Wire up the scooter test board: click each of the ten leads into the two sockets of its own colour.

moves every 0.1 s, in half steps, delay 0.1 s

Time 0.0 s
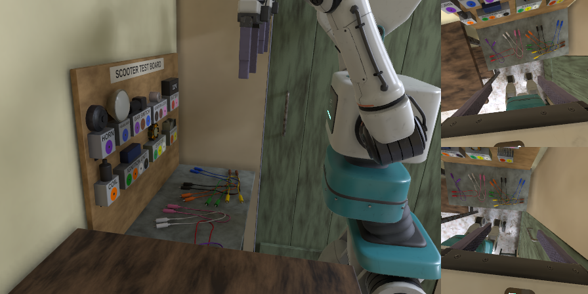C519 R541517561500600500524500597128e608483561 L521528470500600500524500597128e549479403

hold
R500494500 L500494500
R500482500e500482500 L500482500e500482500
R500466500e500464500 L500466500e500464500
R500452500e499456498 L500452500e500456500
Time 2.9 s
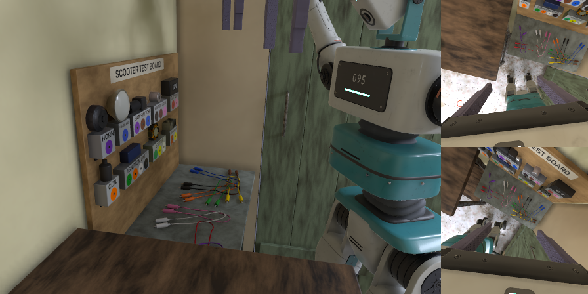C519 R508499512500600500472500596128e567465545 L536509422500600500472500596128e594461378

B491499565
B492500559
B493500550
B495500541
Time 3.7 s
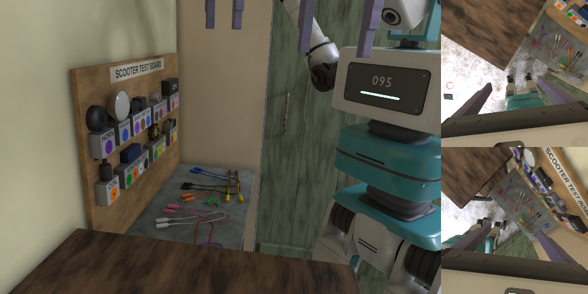C519 R503499484500600500450500586128e552465531 L552509404500600500450500586128e619461376

hold
hold
R501500498
hold
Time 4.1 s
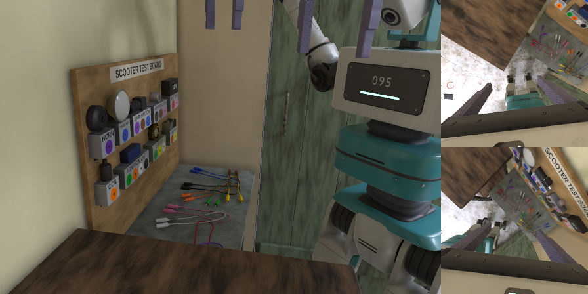C519 R503499485500600500450500586128e552465531 L552509405500600500450500587128e618461376

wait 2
R498502504
R490508513500504500500
R477520533501508503500
R462536556503514503500e487524536
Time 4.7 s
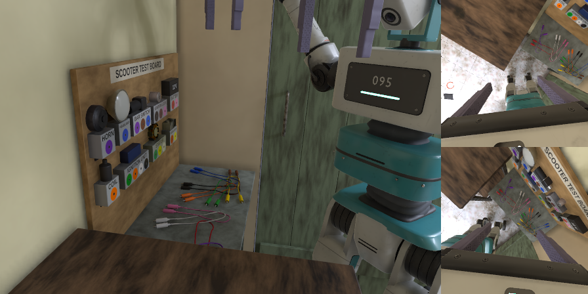C519 R501501486499600500452500587128e551466534 L552509404500600500450500587128e619461376

R449552576503518503500e481536548
R442568592505522504500e480548557
R441584605507524503500e479558563
R442600608509524504500e478568565
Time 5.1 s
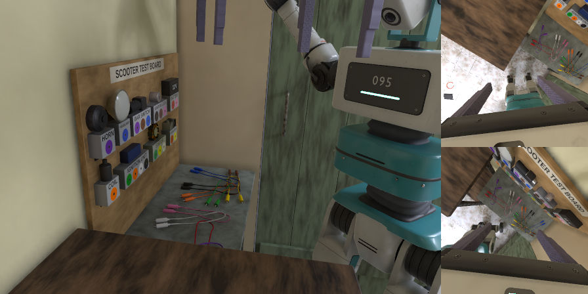C519 R490514504497600503465496594128e547476546 L552510404500600500450500587128e619461376

R447614606509522504500e481576564
R457622599511518505500e484584561
R466622588512516503500e487586553
R473620571510512502500e491584546
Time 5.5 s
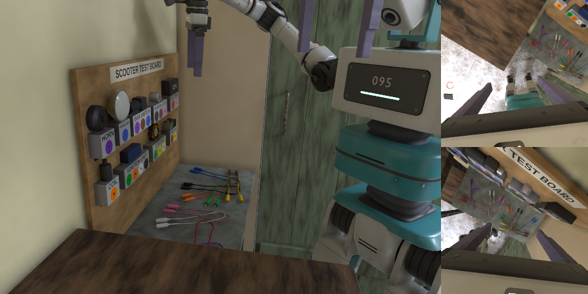C519 R479539527496599511480489597128e543495559 L552509405500600500450500587128e619461376

R482610556507508503500e493578536
R487596540507506503500e499568528
R492576527505504502500e498558519
R495556515504502502500
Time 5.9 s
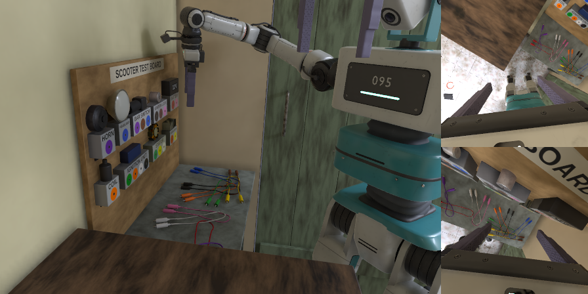C519 R475562538495598517487483598128e542510566 L552509405500600500450500587128e619461376

R497532507
hold
hold
hold
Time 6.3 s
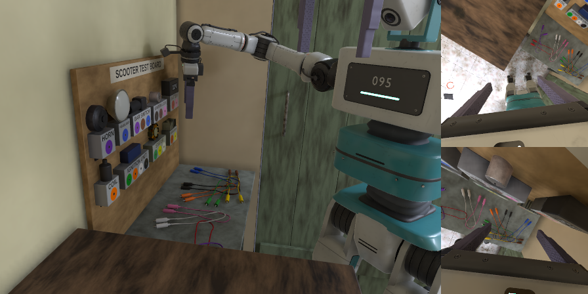C519 R475568540494598518487482597128e542513566 L552509405500600500450500587128e619461376

R500500500
hold
R500504500
R499514502502500501500
R499528506
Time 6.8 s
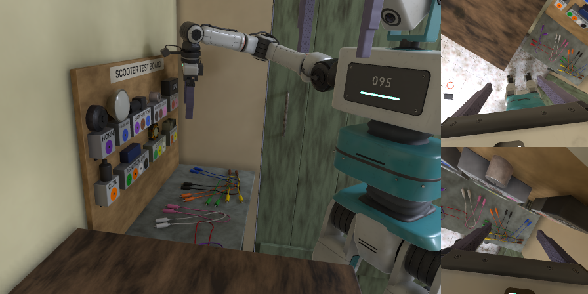C519 R475570540494598518487481597128e542514567 L552509404500600500450500587128e618461376

R499542508501500503500
R499558506501500503500
R498572504503500503500
R498582499502500505500
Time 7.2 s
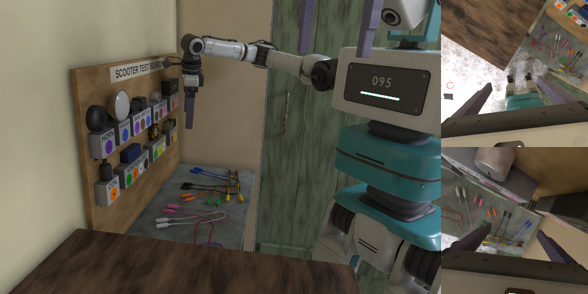C519 R475582541492598519488480597128e543523569 L552509405500600500450500587128e618461376

R501590494501498507500e507586505
R503598484501496507500e509588500
R507604470500496509500e513592495
R506602452497494512500e516600488
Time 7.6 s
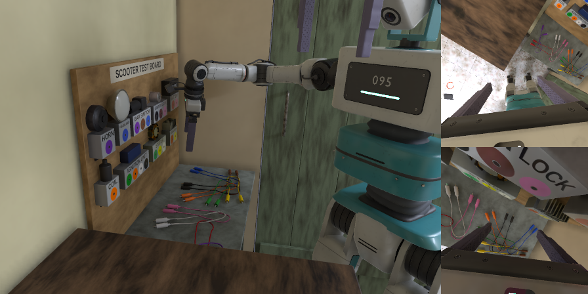C519 R475603537486597520487478597128e545543569 L552509405500600500450500587128e619461376

R509600440494494513500e521604481
R510592423493492516500e525604472
R512582409490492518500e531602465
R515568397487492520500e534596458
